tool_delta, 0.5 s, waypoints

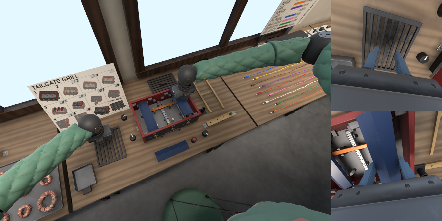R 118 741 460, 1 100 0, 92 0 40, 55. L -291 831 256, 0 100 0, 93 0 36, 40. Base. Camera 905, 4 88 47, 100 -4 0

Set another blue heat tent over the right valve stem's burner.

R499501526500500500490 L500500500500500500500 B500500500
